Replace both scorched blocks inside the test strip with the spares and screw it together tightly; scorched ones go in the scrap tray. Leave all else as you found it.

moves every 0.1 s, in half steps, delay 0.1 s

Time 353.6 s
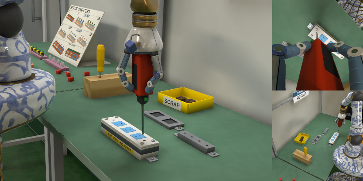C516 R505567491501600500435500576037t500477643i519518645m471501643e444460520

R488490577499504502500i469476476m540493478
R487492595499506502500
R485494606502506501500i468478476m539492478
R484494610502506501500
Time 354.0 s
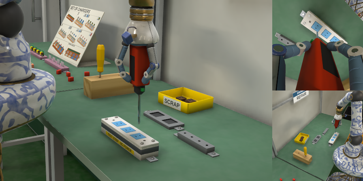C516 R503566508500600499438501578036t500477643i520518645m471501643e440457526

R484492610502506501500
R483492612500508500500
R484494610500508500500
R484492610502506501500i468478476m539491478
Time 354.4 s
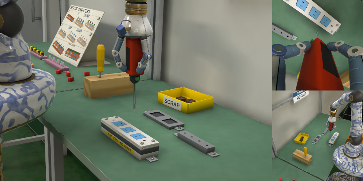C516 R500565532500600499442501582037t500477643i519518645m471501643e435454533

R484492610502506501500
R483492612502506501500
R484492610502506501500
R487492609502506501500
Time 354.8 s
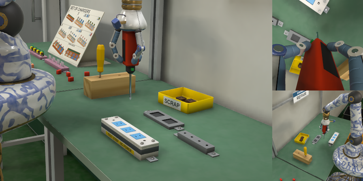C516 R497564556500600499446500584037t500477643i519519645m471501643e433454539

R486494611500506500500i468479476m538490478
R484494610500506500500
R484494610502506501500
R486492608502506501500
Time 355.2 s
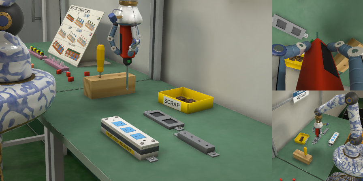C516 R494563579500600499450501586037t500477643i519519645m471501643e435455545

R487492609502506501500
R486492608500506500500
R484494610500506500500
R485494613503506499500
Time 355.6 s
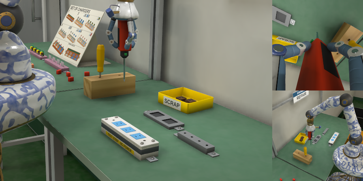C516 R491562603499600498454501589037t500477643i519519645m471501643e439458554

R487494609503506499500i468480476m538490478
R487492607500506500500
R486494597500506500500
R488496584503506499500
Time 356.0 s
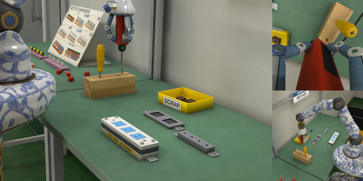C516 R488561626499600498458501591037t500478643i518520645m470500643e444464566

R492500563
R494504541
R497504520
hold
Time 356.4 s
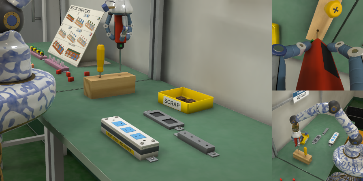C516 R486562638499600499460500592037t500478643i518520645m470500643e446469574

hold
hold
hold
hold
R499506497499498502500
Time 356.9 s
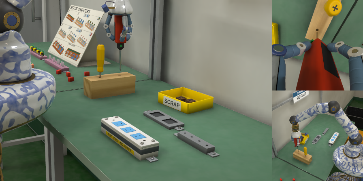C516 R486562638499600500460500592037t500478643i518520645m470500643e446470574

R500516496500496504500
R500518496i467480476m538489478
R499516497
R498512499
